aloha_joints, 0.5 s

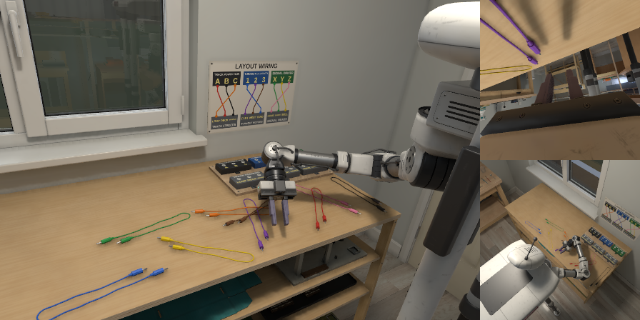R joints 47 64 -94 106 -65 99 -94, 537 146 67, -72 28 -64, -36 -93 -1, 26. Torso joints 681. Base. Camera -75 671 616, 78 -47 -41, -49 -87 7
[0.815, 1.125, -1.642, 1.855, -1.141, 1.727, -1.632, 0.24, 0.681, 0.000, 0.000, 0.000]

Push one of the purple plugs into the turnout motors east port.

[0.681, 1.095, -1.641, 1.783, -1.174, 1.669, -1.614, 0.24, 0.681, 0.000, 0.000, 0.000]
